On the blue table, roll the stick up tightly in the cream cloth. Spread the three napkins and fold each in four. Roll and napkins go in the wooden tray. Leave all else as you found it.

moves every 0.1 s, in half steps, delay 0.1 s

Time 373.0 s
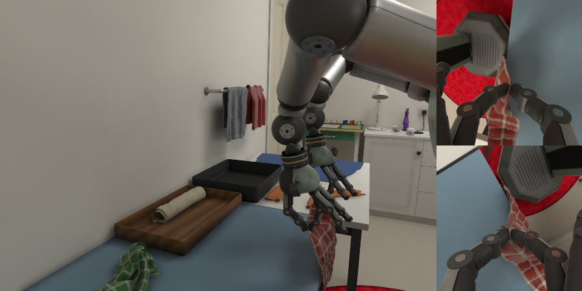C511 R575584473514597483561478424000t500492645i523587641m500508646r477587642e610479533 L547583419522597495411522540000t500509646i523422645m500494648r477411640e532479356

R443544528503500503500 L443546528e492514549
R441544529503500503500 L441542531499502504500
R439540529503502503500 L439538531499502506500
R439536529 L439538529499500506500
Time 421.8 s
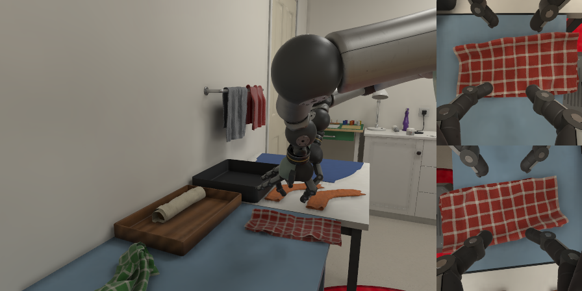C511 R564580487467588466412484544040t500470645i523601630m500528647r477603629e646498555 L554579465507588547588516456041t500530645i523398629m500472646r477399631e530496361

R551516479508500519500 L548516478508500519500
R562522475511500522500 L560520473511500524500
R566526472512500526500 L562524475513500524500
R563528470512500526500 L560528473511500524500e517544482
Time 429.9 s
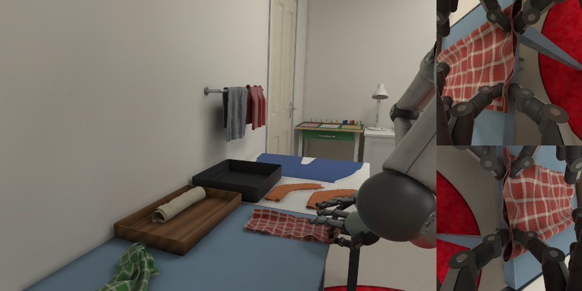C511 R594610476423563487437429531000t500492646i523581644m500509648r477583643e678527543 L584609456464563569563571469000t500507646i523422645m500489648r477420644e561543352

Ri500498500r500499500 Lr500502501
hold
Ri500498501r500496502
Rr500496502 Lr500501500
Rr500496502
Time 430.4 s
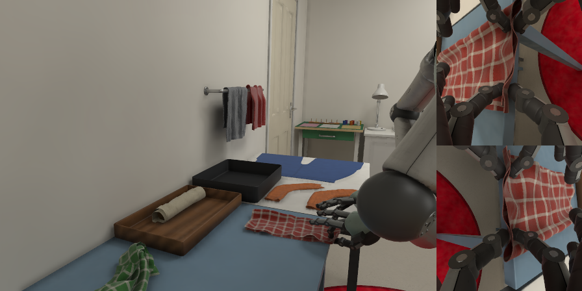C511 R594610476423563487437429531000t500492646i523578645m500509648r477581644e678527543 L584609456464563569563571469000t500507646i523422645m500489648r477422645e561543352

hold
hold
Rr500499500
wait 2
R498484500 L498484500
R496466501 L497466503
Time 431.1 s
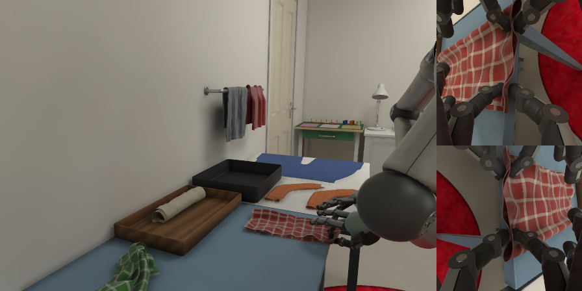C511 R594608477423563487437429531000t500492646i523577645m500509648r477578645e679526544 L584607456464563569563571469000t500507646i523422645m500489648r477423645e561543351

R491448504497500497500 L489448504499500496500e474476495
R481434508496500493500 L481434508496500493500e462464494
R472432512496500491500 L474432512494500491500e456454487
R468434513494500489500 L468434515496500489500e457446479
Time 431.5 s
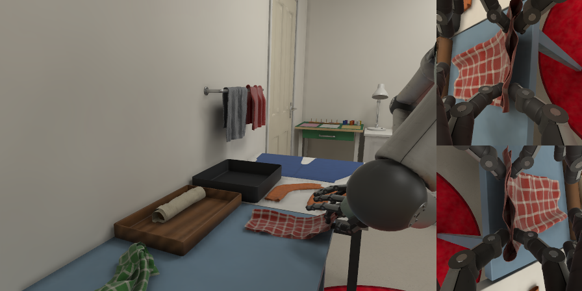C511 R590595478426566486434433533000t500492646i523577645m500509648r477578645e679517549 L580594458467566567567567467000t500507646i523422645m500489648r477422645e554536350

R472444514494498489500 L470444514496500489500e464450475
R476454511496498491500 L476454511496500491500e476464474
R478460511496500493500 L477460509496500493500e487476478
R478460511496500493500 L477460509496500493500e491484488
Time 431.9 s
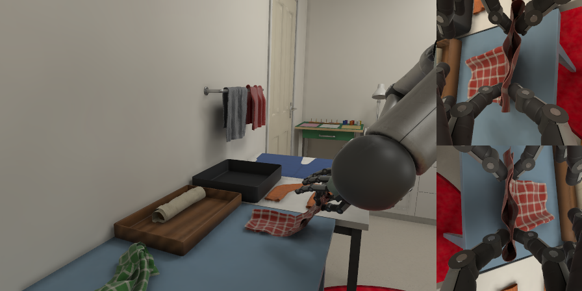C511 R584584481431570483429439535000t500492646i523577645m500509648r477578645e677508554 L574583461471571565571561465000t500507646i523422645m500489648r477422645e548528345

R476458511496500493500 L477460509496500493500e487484505
R474458512498500492500 L477462509496502493500e475476528
R470452514496500493500 L470454512496502491500e461462549
R465444518496500491500 L464448516494500491500e456454561
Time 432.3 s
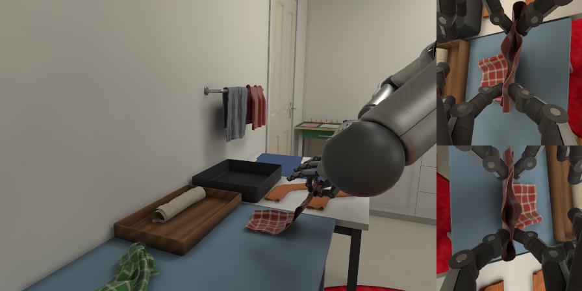C511 R578573484435573481426444537000t500492646i523577645m500509648r477578645e672500557 L568572464476573564574556464000t500507646i523422645m500490648r477422645e543523350

R461440520496500491500 L459444517494500491500
R459442521496500491500 L459442517494500489500
R459444519496500489500 L459444517494500489500
R457442519498500488500 L455444520494500491500e469434535
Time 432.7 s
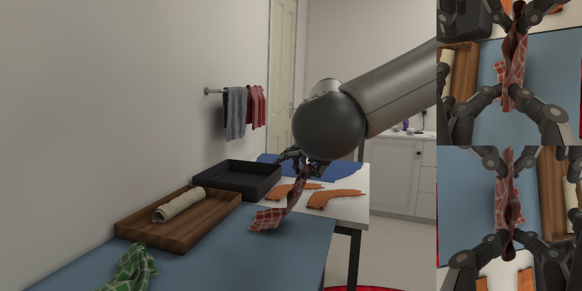C511 R568560489440577478422450539000t500492646i523577645m500509648r477578645e663492559 L558559469481577561578549462000t500507646i523422645m500490648r477422645e536512359

R456444522498500490500 L456444522494500491500e469430529
R454444522496500491500 L454444522496500493500
R454446524496500491500e456462497 L454446524496500493500
R454448524496500493500e460464496 L452448524496500493500
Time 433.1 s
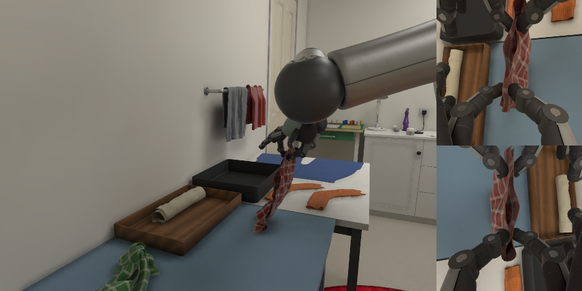C511 R558547495446581476419457540000t500492646i523577645m500509648r477578645e654485559 L548547474486580558581543460000t500507646i523422645m500490648r477422645e531500364

R452450524497500495500e462466496 L450448527496500493500
R450452527496500493500e460472492 L450452527496500493500e487438523
R447454530496500493500 L449456529496500493500e489434525
R445460530498500492500 L445460530497500495500
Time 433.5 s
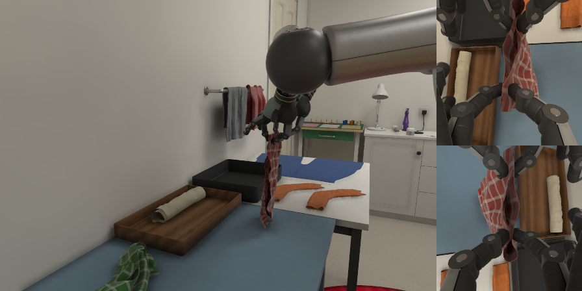C511 R547536501450582473417463541000t500491646i523577645m500509648r477578645e646479557 L536536480491583555583537459000t500507646i523422645m500490648r477422645e529488370

R443470532499500494500 L443470532499500494500
R440472533499500496500 L440474533499500496500
R440478533 L438478534500498498500
R441482531500500498500 L439482531500498498500
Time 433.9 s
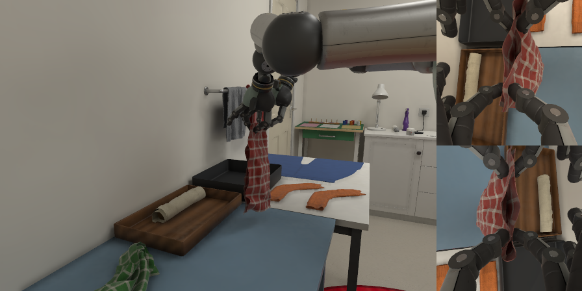C511 R533530509453584472415467542000t500491646i523577645m500509648r477578645e636475554 L523530488494584554585533458000t500507646i523422645m500490648r477422645e529483377

R449488529e455482479 L449486527500500498500
R456490524500500500500e464480483 L458490523
R463492518 L465494520500500500500
R472498514500502498500 L472496514
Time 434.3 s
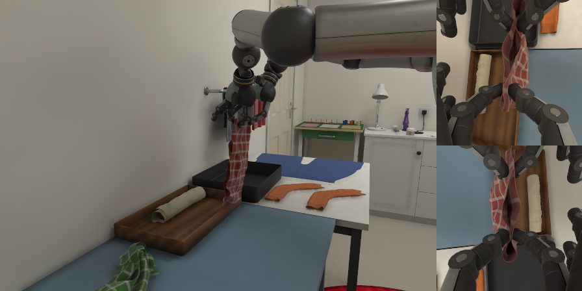C511 R523528515454584472415468542000t500491646i523577645m500509648r477578645e628472550 L512527494495585553585531458000t500507646i523422645m500490648r477422645e530479385

R482498512 L482498510
R489500506 L489502504
R496500501 L496500501
L500500498500500500500
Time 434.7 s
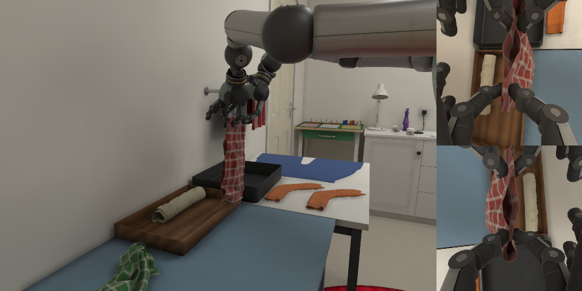C511 R519528517455585472415469542000t500491646i523577645m500509648r477578645e625471549 L509527496495585553585531458000t500507646i523422645m500490648r477422645e530478387

L502500498
hold
hold
hold
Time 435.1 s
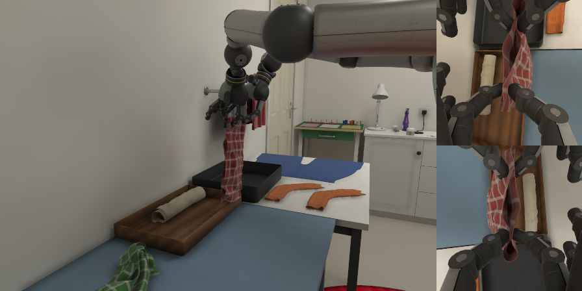C511 R520527517455585472415469542000t500491646i523577645m500509648r477578645e625471549 L509527496495585553585531458000t500507646i523422645m500490648r477422645e530478387

hold
hold
hold
hold
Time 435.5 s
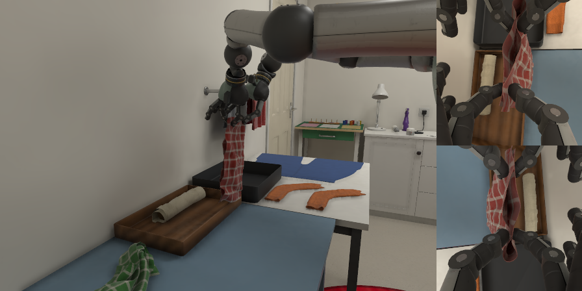C511 R520527517455585472415469542000t500491646i523577645m500509648r477578645e625471549 L509527496495585553585531458000t500507646i523422645m500490648r477422645e530478387

hold
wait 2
R496498501 L496502501
R489496504 L489502504
R480494510 L482502510
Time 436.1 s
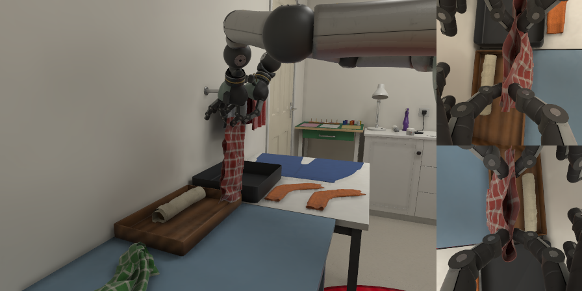C511 R518527518455585472415469542000t500491646i523577645m500509648r477578645e624471548 L508527497495585553585531458000t500507646i523422645m500490648r477422645e531478389

R474496514 L474504514
R472498514 L472508514
R474500512 L474510512
R475508509 L477516509
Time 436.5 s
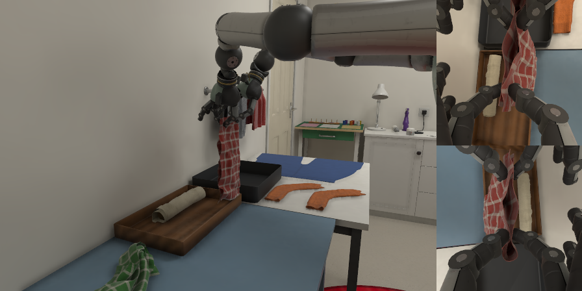C511 R512526521455585472415469542000t500491646i523577645m500509648r477578645e619470545 L501529501496585553585531458000t500507646i523422645m500490648r477422645e532477394

R481518508 L481522506
R492528502 L492528502
R502534498 L502532498
R507536496 L507534494
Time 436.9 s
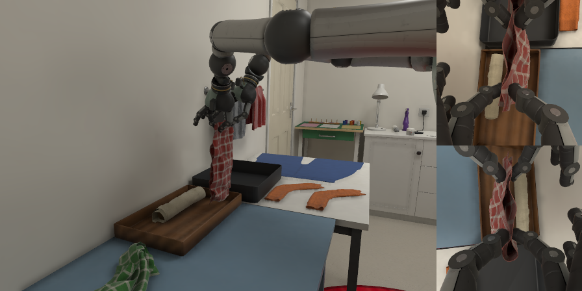C511 R509532523455585472415469542000t500491646i523577645m500509648r477578645e616472543 L499534502496585553585531458000t500507646i523422645m500490648r477422645e533479396

R505534497 L505534495
R502534498 L502536498
R496534499 L496534501
R490532502 L492532502
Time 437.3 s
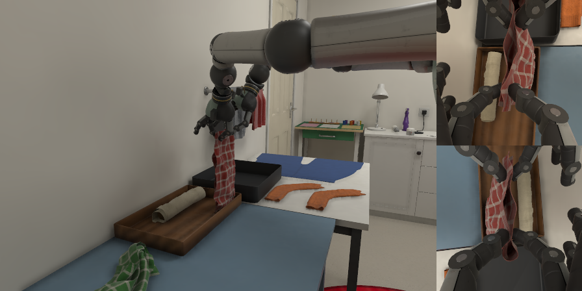C511 R509539523455585472415469542000t500491646i523577645m500509648r477578645e616476543 L499542502495585553585531458000t500507646i523422645m500490648r477422645e533483396

R487530505 L486530503
R485528505500500502500 L485528505500500502500
R483528506501500504500 L485528507
R483528508501500504500e480504484 L483528506501498504500
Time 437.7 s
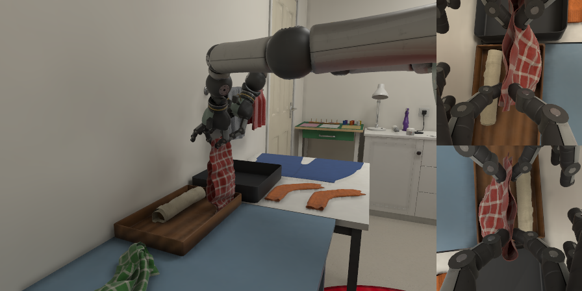C511 R505546524454584472415468542000t500491646i523577645m500509648r477578645e613479541 L495548504495585553585532458000t500507646i523422645m500490648r477422645e535485400

R483524508503500503500 L483526508503500503500
R485518507503500503500 L486520503503500503500
R490514502 L490512502
R496506499 L496506499
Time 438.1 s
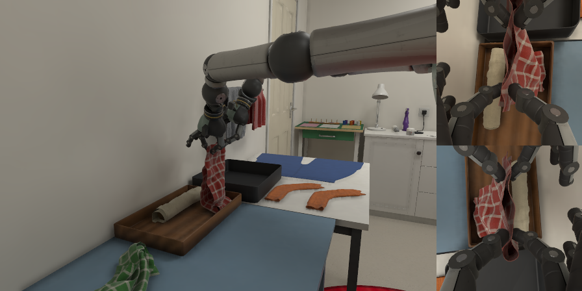C511 R502550526453584473416466542000t500491646i523577645m500509648r477578645e610480539 L491553506493584554584534458000t500507646i523422645m500490648r477422645e537487404

hold
hold
hold
hold
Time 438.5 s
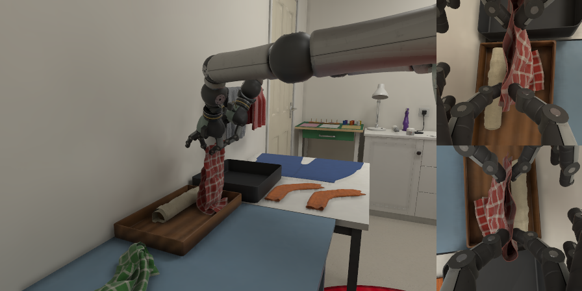C511 R501550527452584473416466542000t500491646i523577645m500509648r477578645e610480539 L491553506493584554584534458000t500507646i523422645m500490648r477422645e537487404

hold
L503500495
R503500495 L505500495
hold
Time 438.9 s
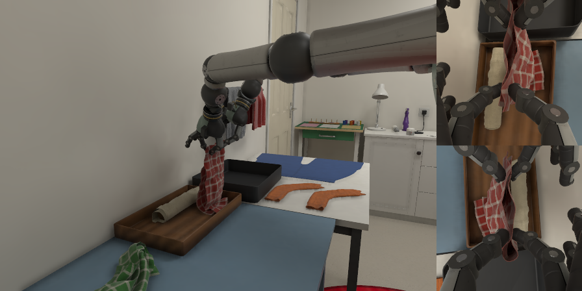C511 R501550526452584473416466542000t500491646i523577645m500509648r477578645e610480539 L491553506493584554584534458000t500507646i523422645m500490648r477422645e537487403

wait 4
R502500498
hold
hold
R498506498500500502500 L498504498
